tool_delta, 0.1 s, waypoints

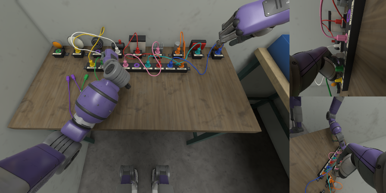R 239 234 302, -4 91 41, -99 1 -14, 14, tips 15 27 124, 15 68 126, 6 43 74, -10 40 66. L -203 440 418, -74 60 31, -25 18 -95, 8, tips 15 -31 124, 15 -65 125, 7 -44 70, -10 -40 64. Base. Head 0 62. Camera 482, 0 88 47, 100 0 0

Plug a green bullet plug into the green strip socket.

R500500501500500500499t499501500i500501500m500499499r500500499 L501501501500500500503t501504501i500500500m500500501r500500502 B500500500
